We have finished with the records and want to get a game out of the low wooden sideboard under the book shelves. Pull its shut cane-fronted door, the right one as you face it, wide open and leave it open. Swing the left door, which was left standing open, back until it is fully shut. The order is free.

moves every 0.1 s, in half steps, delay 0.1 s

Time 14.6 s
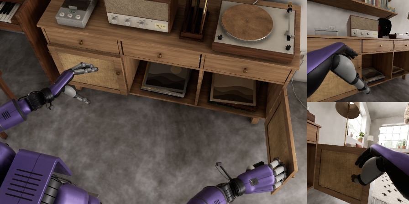C558 R642918413556560557577437490055t527542718i536622719m507623719r479623712l452627691e490835316 L391893532578560518477553419168t526519716i537317718m507317719r478316712l451319680e226865424

R521496488498506500500
R507496495
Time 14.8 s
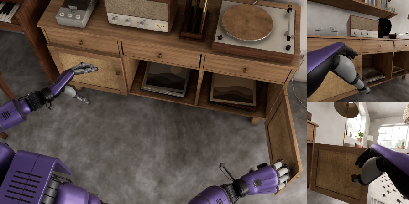C558 R645919411557560556577437490055t527542718i536622719m507623719r479623712l452627691e491834318 L391893532578560517477553419168t526519716i537317718m507317719r478316712l451319680e226865424

hold
hold
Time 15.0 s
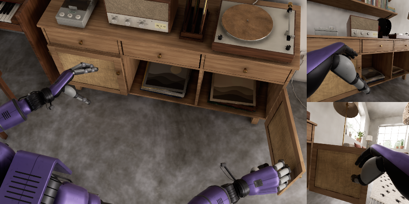C558 R645918411557561555577437489055t527542718i536622719m507623719r479623712l452627691e491835319 L392893532578560517477553419168t526519716i537317718m507317719r478316712l451319680e226865424

hold
hold
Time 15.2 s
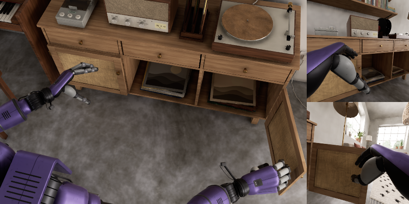C558 R645919411557561555577437489055t527542718i536622719m507623719r479623712l452627691e491835319 L392893532578560517477553419168t526519716i537317718m507317719r478316712l451319680e226865424

R481496494t500494500i500506500m500506500r500506500l500506500
R461492491t500490500i500510500m500510500r500510500l500510500
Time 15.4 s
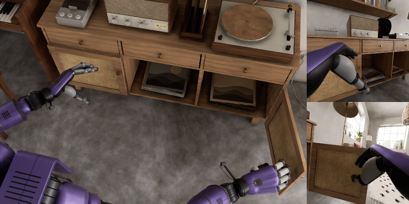C558 R644918411558561555577437489057t527541718i536624719m507624719r478624712l452628691e490836317 L392893532578560517477553419168t526519716i537317718m507317719r478316712l451319680e226865424

R446488484e478516443
R440486483
